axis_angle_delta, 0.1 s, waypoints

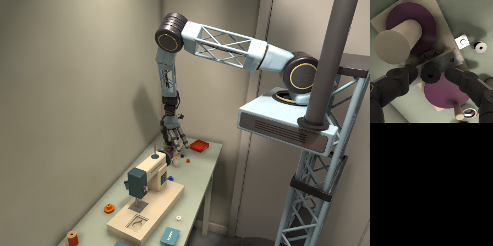R 699 -1 75, 1 0 -100, -98 20 -1, 37, tips 0 -31 176, 30 124 157, 0 29 177, -30 124 157. Camera -188 999 817, 56 -72 -42, -78 -63 3

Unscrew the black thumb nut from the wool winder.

position: -0.1 0.1 0.0; gripper: 2.2; thumb: 0.0 0.9 0.0; index: 0.0 0.0 0.0; middle: 0.0 -0.9 0.0; ring: 0.0 0.0 0.0
